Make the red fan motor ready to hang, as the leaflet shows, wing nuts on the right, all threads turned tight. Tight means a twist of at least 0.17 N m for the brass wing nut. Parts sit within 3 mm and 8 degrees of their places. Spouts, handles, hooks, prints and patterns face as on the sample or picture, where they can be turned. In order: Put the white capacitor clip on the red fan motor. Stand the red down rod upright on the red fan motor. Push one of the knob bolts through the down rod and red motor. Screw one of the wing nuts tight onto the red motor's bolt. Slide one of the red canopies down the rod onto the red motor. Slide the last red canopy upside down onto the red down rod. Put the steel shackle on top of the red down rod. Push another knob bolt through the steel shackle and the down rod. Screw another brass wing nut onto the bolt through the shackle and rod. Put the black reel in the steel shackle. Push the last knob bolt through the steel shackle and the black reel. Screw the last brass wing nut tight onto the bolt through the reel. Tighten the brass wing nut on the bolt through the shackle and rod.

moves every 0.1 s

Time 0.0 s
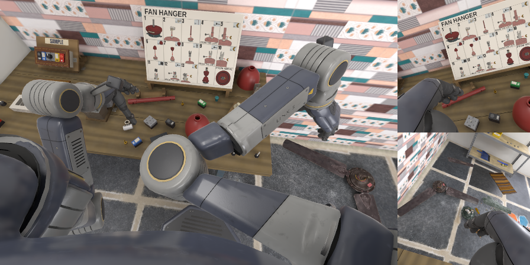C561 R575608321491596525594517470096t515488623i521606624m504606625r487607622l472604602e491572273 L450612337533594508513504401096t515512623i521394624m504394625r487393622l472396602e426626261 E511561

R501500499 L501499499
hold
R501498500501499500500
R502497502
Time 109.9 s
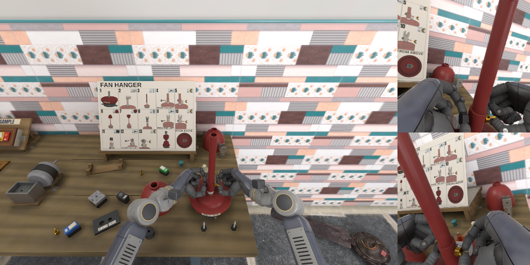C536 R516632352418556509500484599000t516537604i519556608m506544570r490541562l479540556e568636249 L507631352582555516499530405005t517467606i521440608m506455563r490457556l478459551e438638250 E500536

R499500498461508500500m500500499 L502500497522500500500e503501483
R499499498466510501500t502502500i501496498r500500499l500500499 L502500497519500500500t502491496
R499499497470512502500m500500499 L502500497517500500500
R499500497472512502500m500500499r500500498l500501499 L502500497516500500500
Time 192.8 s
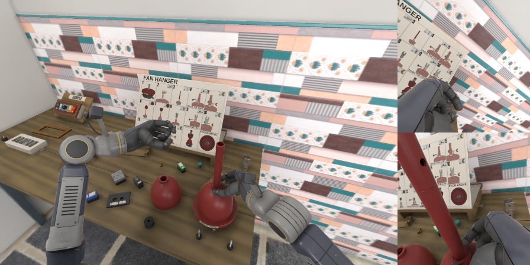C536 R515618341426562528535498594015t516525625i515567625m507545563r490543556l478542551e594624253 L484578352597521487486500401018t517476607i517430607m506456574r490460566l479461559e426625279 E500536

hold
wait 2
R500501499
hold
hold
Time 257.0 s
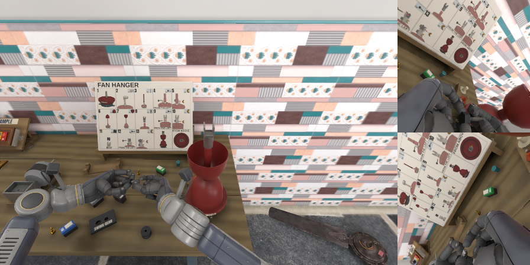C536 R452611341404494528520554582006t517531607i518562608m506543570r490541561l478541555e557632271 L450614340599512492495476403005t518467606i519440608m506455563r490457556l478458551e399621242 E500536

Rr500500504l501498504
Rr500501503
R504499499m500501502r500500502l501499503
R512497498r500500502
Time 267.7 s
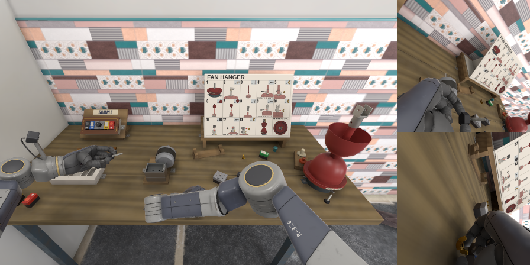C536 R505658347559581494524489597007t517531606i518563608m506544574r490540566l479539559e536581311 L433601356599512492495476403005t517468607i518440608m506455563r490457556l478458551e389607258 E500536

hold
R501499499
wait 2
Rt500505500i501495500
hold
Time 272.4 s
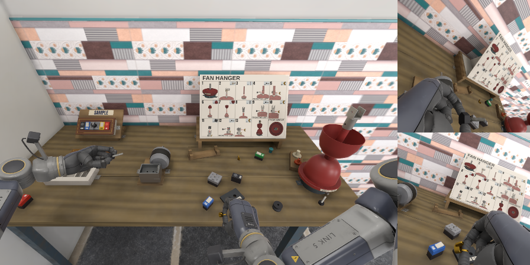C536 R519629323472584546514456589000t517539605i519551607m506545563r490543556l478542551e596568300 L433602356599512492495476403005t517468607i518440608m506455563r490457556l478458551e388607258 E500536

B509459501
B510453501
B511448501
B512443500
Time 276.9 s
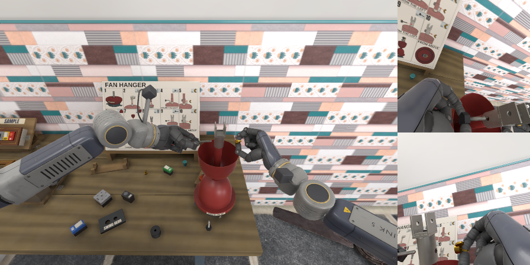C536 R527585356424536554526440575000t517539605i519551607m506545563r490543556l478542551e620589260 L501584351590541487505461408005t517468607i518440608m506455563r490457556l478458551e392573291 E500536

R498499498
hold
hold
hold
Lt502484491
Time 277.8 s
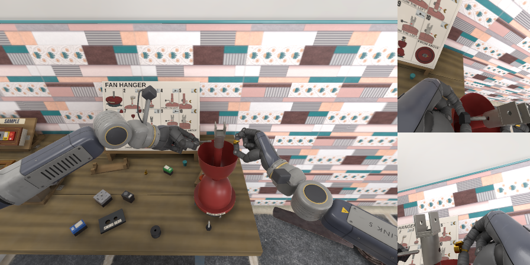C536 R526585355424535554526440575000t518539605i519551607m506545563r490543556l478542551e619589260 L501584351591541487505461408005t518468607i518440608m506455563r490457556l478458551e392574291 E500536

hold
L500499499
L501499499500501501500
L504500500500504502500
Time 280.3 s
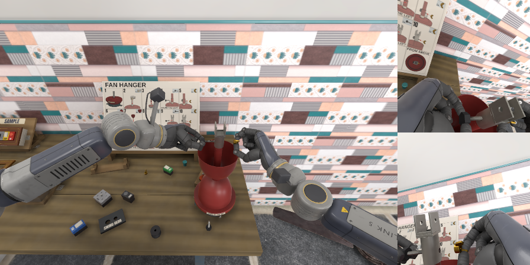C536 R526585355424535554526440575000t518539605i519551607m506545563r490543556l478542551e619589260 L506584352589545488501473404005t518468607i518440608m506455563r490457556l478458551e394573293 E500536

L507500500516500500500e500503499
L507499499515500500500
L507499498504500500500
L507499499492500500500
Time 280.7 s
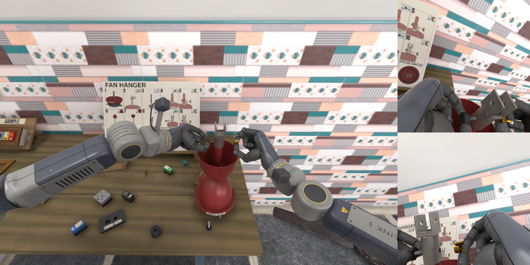C536 R526585356424535554526440575000t518539605i519551607m506545563r490543556l478542551e619589261 L509584352589546495501487401005t518468607i518440608m506455563r490457556l478458551e395575293 E500536

L507499500484500500500
L507500499479501500500
L507500499473501500500e516491515
L506499498470502500500e517490515
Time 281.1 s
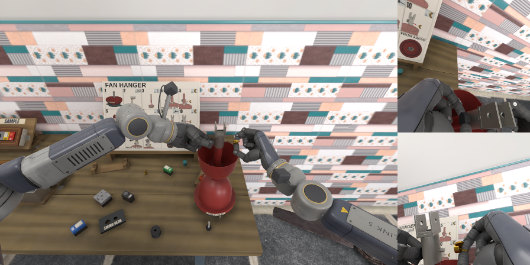C536 R526586355424535554526440575000t518539605i519551607m506545563r490543556l478542551e619589260 L512584351588541477500451413005t518468607i518440608m506455563r490457556l478458551e400571299 E500536

L504498498481502500500
L501498498494501500500
L500500498
hold
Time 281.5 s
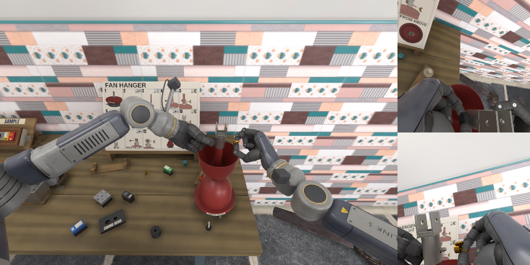C536 R526586355424535554526440575000t518539605i519551607m506545563r490543556l478542551e619590260 L513584351588538471499441419005t518468607i518440608m506455563r490457556l478458551e403569301 E500536

hold
Rt502514493
hold
L499499499
hold
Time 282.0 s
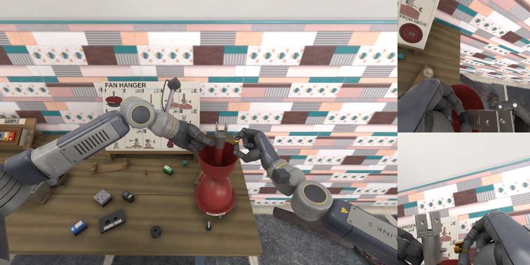C536 R526586355424535554526440575000t518539605i519551607m506545563r490543556l478542551e619590260 L513584351588538471499441419005t518468607i518440608m506455563r490457556l478458551e403569301 E500536

hold
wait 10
Lt500484491
hold
hold
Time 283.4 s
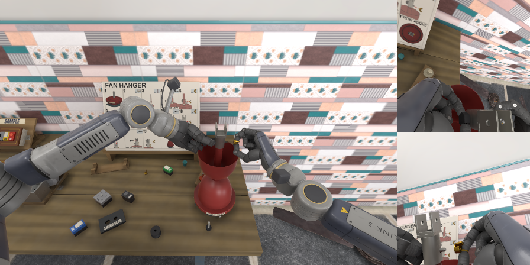C536 R526586355424535554526440575000t518539605i519551607m506545563r490543556l478542551e619590260 L513584351588538471499441419005t517468607i518440608m506455563r490457556l478458551e403569301 E500536

hold
hold
R498499499500499500500
R492500501500493500500
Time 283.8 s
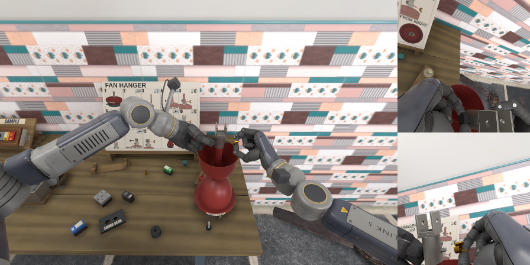C536 R526586355424535554525440576000t518539605i519551607m506545563r490543556l478542551e619590260 L513584351588538471499441419005t517468607i518440608m506455563r490457556l478458551e403569301 E500536

R487501502499488500500
R489501501499491500500
R494500500
R497499500
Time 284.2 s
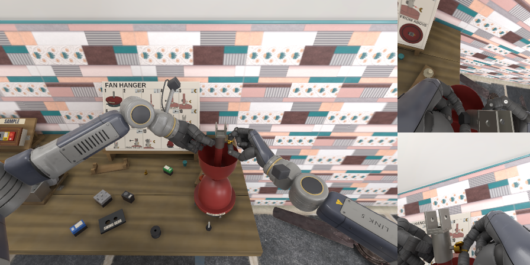C536 R521586356418536544516440579000t518539605i519551607m506545563r490543556l478542551e618591263 L513584351588538471499441419005t517468607i518440608m506455563r490457556l478458551e403569301 E500536

R499498500
R499498499
R499498498
R499499497
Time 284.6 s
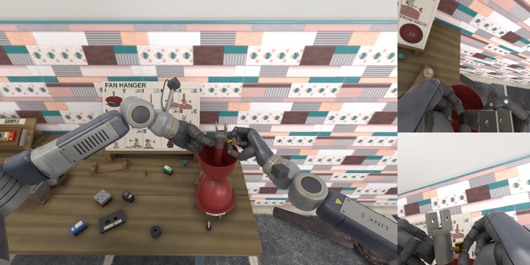C536 R521586356418536544516440579000t518539605i519551607m506545563r490543556l478542551e618591263 L513584351588538471499441419005t517468607i518440608m506455563r490457556l478458551e403569301 E500536

R499500497
R499501498
R499501500
R499500501
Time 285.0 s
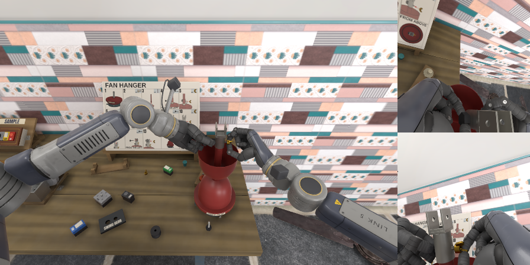C536 R521586356418536544516440579000t518539605i519551607m506545563r490543556l478542551e618591263 L513584351588538471499441419005t517468607i518440608m506455563r490457556l478458551e403569301 E500536

hold
R500498499
hold
hold
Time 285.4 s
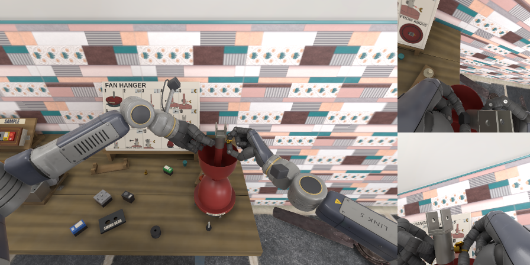C536 R521586356418536544516440579000t518539605i519551607m506545563r490543556l478542551e618591263 L513584351588538471499441419005t517468607i518440608m506455563r490457556l478458551e403569301 E500536

hold
Re498507500
hold
Re495514497
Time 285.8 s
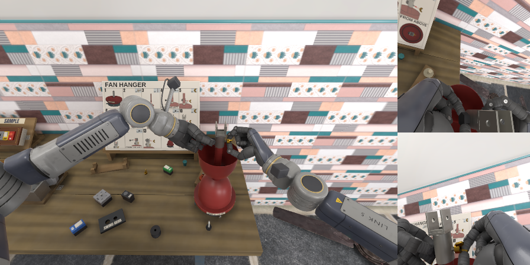C536 R521585356418536544516440579000t518539605i519551607m506545563r490543556l478542551e617592263 L513584351588538471499441419005t517468607i518440608m506455563r490457556l478458551e403569301 E500536

hold
Re493515497
R499500499
Re494513497
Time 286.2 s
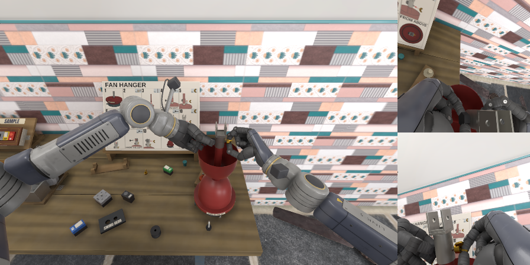C536 R520586356418536544516440579000t518539605i519551607m506545563r490543556l478542551e615598262 L513584351588538471499441419005t517468607i518440608m506455563r490457556l478458551e403569301 E500536

Re493514497
Re493512498
Re494511498
Re494511498
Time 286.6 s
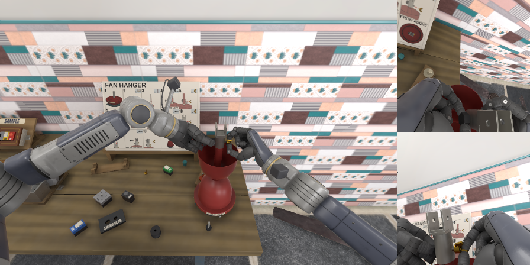C536 R520586356418536544516440579000t518539605i519551607m506545563r490543556l478542551e612604260 L513584351588538471499441419005t517468607i518440608m506455563r490457556l478458551e403569301 E500536

Re493512498
Re492512498
Re490514498
R498499499500502499500
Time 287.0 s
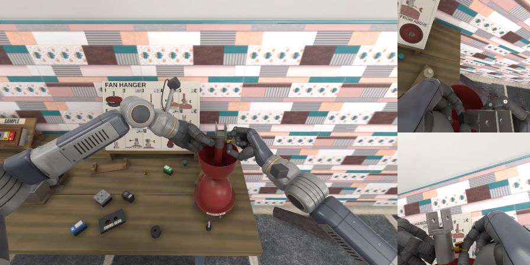C536 R520586356418536544517440579000t518539605i519551607m506545563r490543556l478542551e608609259 L513584351588538471499441419005t517468607i518440608m506455563r490457556l478458551e403569301 E500536

R497500499500503499500
R497500499
R497500499498501500500 L500500499503500499500
R497500498490500500500 L501500498510500499500
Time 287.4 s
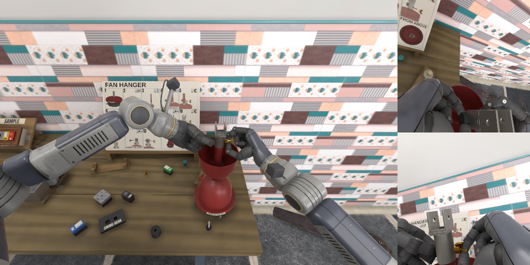C536 R520586356419538546519443580000t517539605i519551607m506545563r490543556l478542551e604614259 L512584351588538473499444417005t517468607i518440608m506455563r490457556l478458551e403570301 E500536

R498501497480500499500e515474519 L501500499521500500500
R498501496468500499500 L501500500535500500500
R498501494461499499500 L500499500542500500500e485507486
R498500494464499499500 L500499499538500500500t503484492i504517489
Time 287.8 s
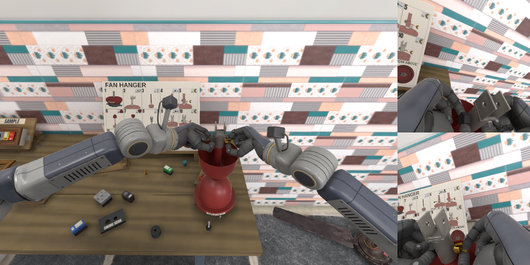C536 R520587354420555522517487598000t517539605i519551607m506545563r490543556l478542551e612597270 L512584353588547496499493400005t516468606i518440608m506455563r490457556l478458551e397572296 E500536

R499499495468500499500 L501499498533500499500
R499499495471500499500e499462525 L501499498531500499500
R499499495471499499500e496467523 L501499499531500500500
R500498495471499499500e492470523 L501499499532500500500
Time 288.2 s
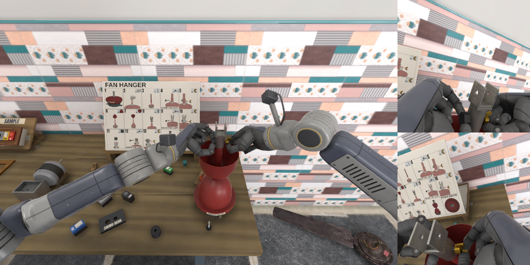C536 R520588352420560498517526595000t517539605i519551607m506545563r490543556l478542551e613580280 L513584353589544514499534406005t517468607i518440608m506455563r490457556l478458551e397591290 E500536

R501497496471499499500 L500499499532500500500
R501498496471499499500 L500499500532500499500
R501498496475500499500 L500499501527500499500
R500498497487500499500 L499500500514499500500
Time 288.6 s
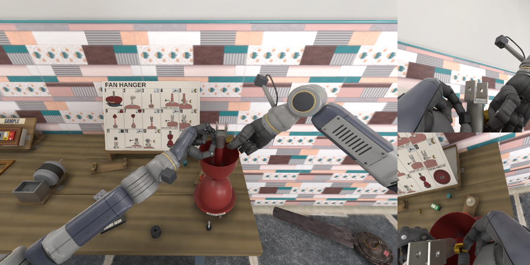C536 R520587349421554472517564575000t517539606i519551607m506545563r490543556l478542551e608571289 L513583354589532533499574432005t518468607i518441608m506455563r490457556l478458551e405612279 E500536

L499500499
hold
R500500499500500500500t503514491i503488492
hold
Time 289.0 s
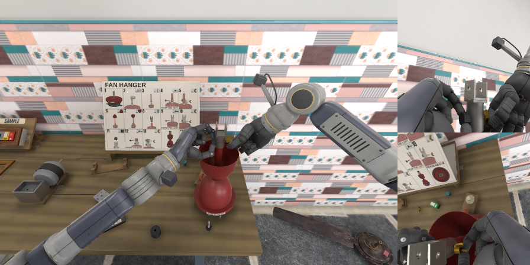C536 R520587349421554471517565574000t517539606i519551607m506545563r490543556l478542551e607570290 L513583354589531533499574433005t518468607i518441608m506455563r490457556l478458551e406614278 E500536

hold
hold
R502499499
R503499499
hold
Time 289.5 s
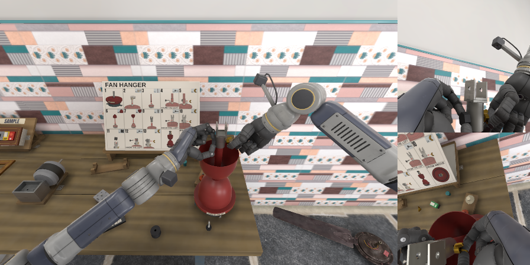C536 R521586349421554471517565574000t518539605i519551607m506545563r490543556l478542551e607571290 L513583354589531533499574433005t519468607i518441608m506455563r490457556l478458551e406614279 E500536

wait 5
Rt502512493i502489494
Rt501505497i501495497 Lt500484491
Rt500499500i500501500
Rt500498500i500502500
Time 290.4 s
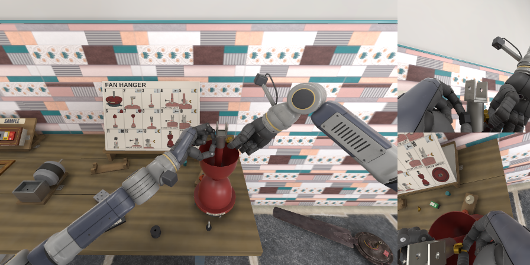C536 R521586349421554471517565574000t518538606i519551608m506545563r490543556l478542551e607571290 L513583354589531533499574433005t518468607i518441608m506455563r490457556l478458551e407614278 E500536

Rt500497500i500503500
Rt500496500i499503500 Lt500485492i503516490
Rt500493500i499509499m500499504r500498504l500500502
Rt500496500i499509499m500499506r500499504l500499503
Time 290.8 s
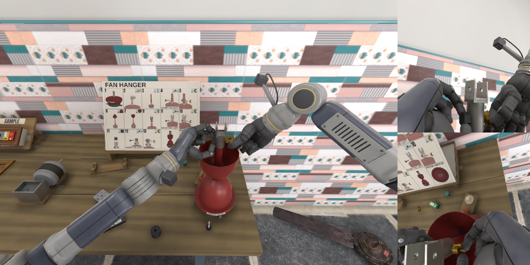C536 R521587349421554471517565574000t518535606i519555608m506545563r490543556l478542551e607571290 L513583354589531533499574433005t518468607i519441608m506455563r490457556l478458551e406614278 E500536

Ri499506500r500498507l501497504
Rm500500506r500500504l501498505
Rm500500506r500500504l500500503
R503500499m500500502r500500502l500500503
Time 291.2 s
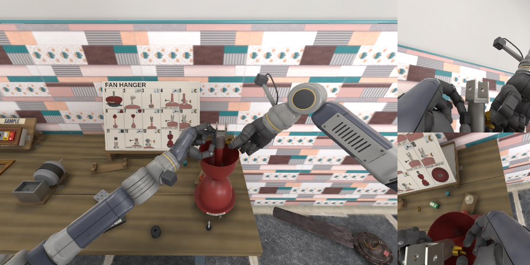C536 R521587349421554471517565574007t518532606i518563608m506544571r490541563l479539557e607571290 L513583354589531533499574433005t517468607i521441609m506455563r490457556l478458551e406614278 E500536

R507499499501500500500m500500502r500500502 L500499499499500500500
R509495501517496507500m500500502l501499502e512519482 L500499499484501500500
R508491504537492514500m500500502r500499501e517547465 L500500499464501500500
R507491503545492512500r500499501e511555462 L500500498457500501500
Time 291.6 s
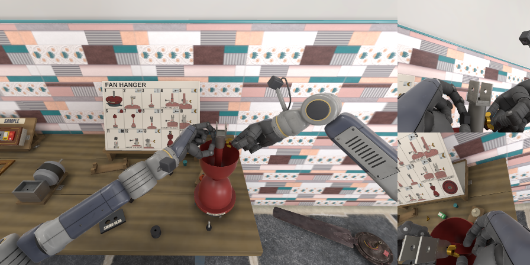C536 R524585350418553478510551585006t518532606i518563608m506544573r490541565l479539559e612580281 L513583354589536526499561421005t516468607i521440609m506455563r490457556l478458551e401602285 E500536

R505495500543495505500r500499501l500500501e503549465 L501500497460500501500t503486492
R503499499540497501500e496546468 L500501498462500500500
R500500499539498500500 L498500500464499500500e500440515
R499499499537498500500 L498499500466499501500e508475512
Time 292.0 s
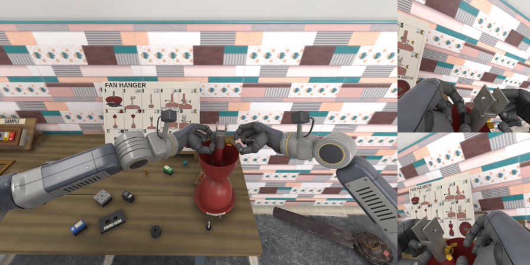C536 R526584352415552509500482598006t518532606i518563608m506544574r490540566l479539560e611602267 L513585353589546498499497400005t517468607i521440609m506455563r490457556l478458551e396571295 E500536

R499499499535497500500 L500498497467500500500e514502512
R497500499533497500500 L501499496469501500500
R496500500531498500500 L501499497472501500500
R496499500530498499500e456538490 L500499498473501500500
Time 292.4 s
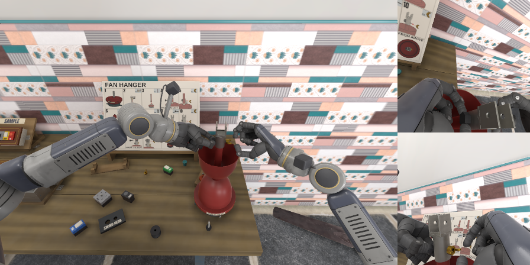C536 R525583353414542530496436577006t518532606i518563608m506544574r490540566l479539560e599619258 L513584351588541477499452412005t517468607i521440609m506455563r490457556l478458551e402570300 E500536

R497500499520499499500e464527495 L500499498482500499500
R498501499508500500500
L499499499499500500500t503486492
hold
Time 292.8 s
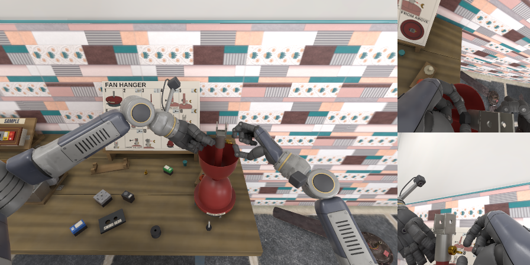C536 R524583354414536537496424564006t518532606i518563608m506544574r490540566l479539560e589627256 L513584351588536470499438421005t517468607i521440609m506455563r490457556l478458551e404570301 E500536

hold
hold
hold
hold
hold
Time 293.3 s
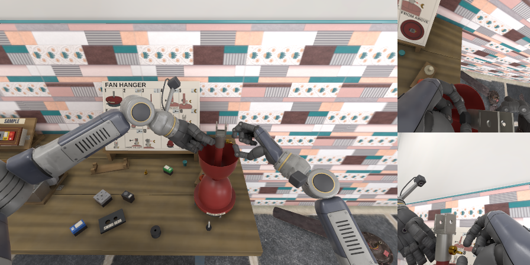C536 R524583354414536537495424564006t518532606i518563608m506544574r490540566l479539560e589627256 L513584351588536470499438421005t518468607i521440609m506455563r490457556l478458551e404570302 E500536

R492499498500498500500t500504500i501495500 L500499498500498500500t503487493i501515490
R484499498500497500500 L500499498500497500500t503488494i501514491
R488500499500498500500 L500500498i501513492
R495500499498499500500t500502500i500501500 L500500499502499500500t501489494i503512493
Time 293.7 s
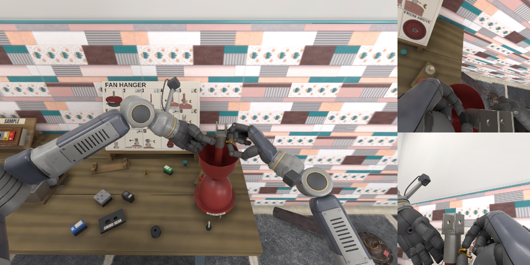C536 R520583353413536534494424564002t518535606i519559608m506544574r490540566l479539560e589626258 L513584351589536473501438421005t520468607i518441608m506455563r490457556l478458551e404569301 E500536

R499499499488501499500t500500499i500497499e526481506 L500500500510499500500
R500500499478502499500t501503498i501493497m500500498r500500498l500501498 L500500500519500500500t500489495
R500500498473502499500t501506496i501490495m500500497r500500497l501500497e528471516 L501499498524500501500e490502492
R499501498466502499500t501507496m500500497e515475524 L500499499528500501500t500490495
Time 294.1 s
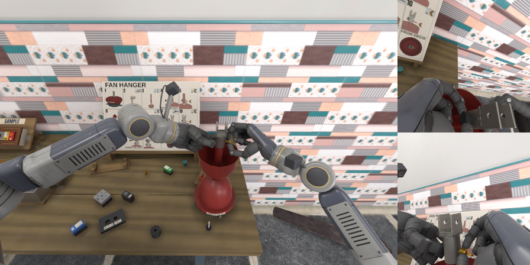C536 R520583353414545524494445583002t518535605i518558608m507544572r490540564l479539558e600616263 L513584352589542483502459409005t520468607i521440609m506455563r490457556l478458551e400570299 E500536

R499501499459503499500t501509496i502490495m500500497r500500497l501501497 L499500500533500501500
R499501500456503499500m500500497r500500497l501501497 L499500501536500501500
R500502500455503499500m500500497e512451537 L500499500537500501500
R500502500454504499500t501510495i502489494m500500497r500500497l500500498 L500499500538500500500
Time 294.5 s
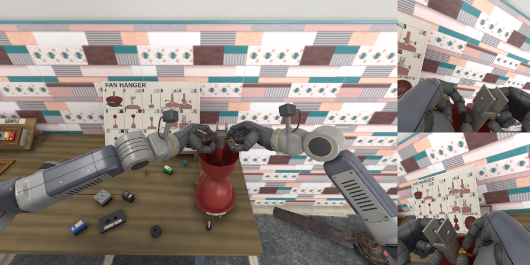C536 R520584352415553499497497600001t518535605i519558608m507544569r490540561l479540555e607599277 L513584353588547503501504400005t519468607i521440609m506455563r490457556l478458551e397580294 E500536

R499502499453504499500 L500499500539500500500
R499502499452503499500m500500497r500501497l500500498e490459534 L499499500540499501500
R499502499452503499500 L499498500540499501500
R499501498463502499500t502510496m500500497l500501498 L499499500530499501500
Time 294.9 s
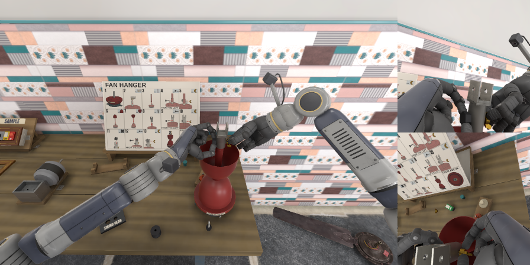C536 R520583351415543469503563578001t517534605i518558608m507544566r491540558l479540553e603581292 L513583354588537529501559420005t519468607i521440609m506455563r490457556l478458551e404610281 E500536

R499500497482500500500 L499500500514500500500
Rm500501498r499501499 L500500499504500500500
hold
hold
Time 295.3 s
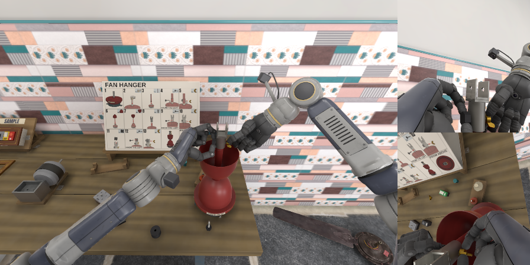C536 R520583350415534461504580560002t517534606i518558608m507545563r490542557l478541551e601579294 L513583354588531536501575433005t519468607i521440609m506455563r490457556l478458551e407615278 E500536

R500500499t502509496i502492495r500501499l500501500
R502500499504500500500t501503499i501497499 L499499500496500499500t502487493i500515490
R509500499525499501500t500499500i500501500r500499500l500499500e515514481 L499499500479500499500t502486492i500516489
R515501500546497502500t499498500i499502500r500499501l500499500e523531464 L500499499462500499500
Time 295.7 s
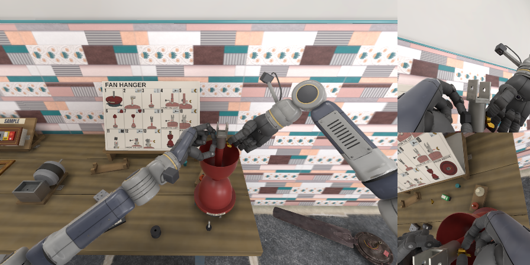C536 R522584351415540466503569572002t518534606i519557608m507545563r490542556l478542551e604581290 L513584354588535531501564424005t519468607i520440608m506455563r490457556l478458551e404610281 E500536

R513500499551496502500t499497500i499504500e517542460 L500500497457500499500
R507498498548497501500t500498500i499504500m500499505r500499504l501499502e505546463 L501500497460500499500
R502498499545497501500m500499506l501499505e495549465 L499501499463500500500
R500499499543497501500m500500506r500499507 L498500499464500500500e501447515
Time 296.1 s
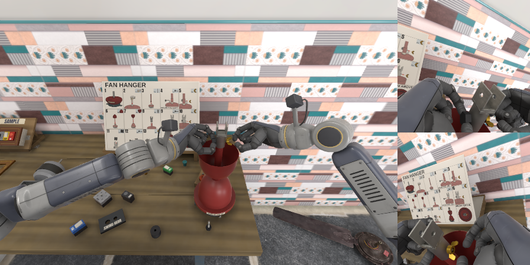C536 R525584352415553497498502600006t517532606i518562608m507544567r490540560l479540553e607601274 L513585353589546506502508400005t520468607i520440608m506455563r490457556l478458551e396577294 E500536

R500500499542497502500m500500506 L499499499465499499500e510484512
R499500499539497502500m500500505r500500504l500500502 L501499497467500498500e513502511
R497500499535498501500m500499504l500500502 L501499497470501499500
R496500500533498500500m500500502r500500502 L500499498473501499500
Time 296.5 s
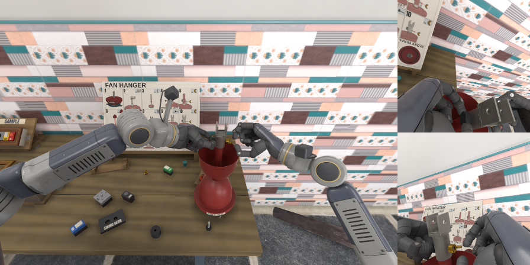C536 R525584353414545523494446584006t517532606i518562608m507544573r490540565l478539557e596621261 L513585352589542483502459409005t520468607i520440608m506455563r490457556l478458551e401573299 E500536

R496500500531498500500l500500502 L500499498475501499500
R497500499520499501500 L500499498484500499500
L500499498495500500500
hold
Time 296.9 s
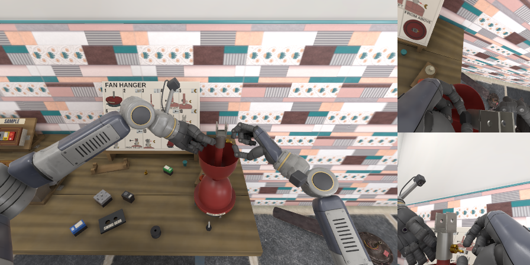C536 R524584354413536534494424564006t517532606i518562608m507544574r490540566l478539559e586628257 L513584351589536473501438421005t520468607i520440608m506455563r490457556l478458551e404572301 E500536

hold
hold
hold
hold
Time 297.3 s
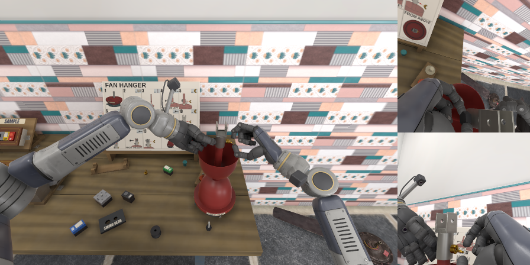C536 R524584354413536534494424564006t517532606i518562608m507544574r490540566l478539559e586628257 L513584351589536473501439421005t520468607i520440608m506455563r490457556l478458551e404572301 E500536

hold
R492498499t500504501i501495500 Lt501487493i501515490
R486497499 L500499499500501500500t501488494i501514491
R489498498
